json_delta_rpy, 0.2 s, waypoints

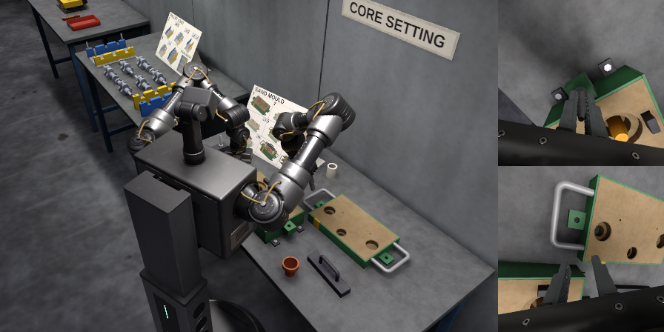R 460 -186 135, 4 -36 -93, 11 -93 36, 32. L 413 117 92, 0 0 -100, 43 -90 0, 11. Base. Camera -667 -737 1269, 62 46 -64, 59 -81 -1

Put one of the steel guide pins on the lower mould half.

{"right": {"position": {"x": -0.1, "y": 0.0, "z": 0.0}}, "left": {"position": {"x": 0.2, "y": 0.0, "z": 0.8}, "grip": 0.22}, "base": {"forward": -0.2, "left": 0.0, "turn_left": 0.0}}
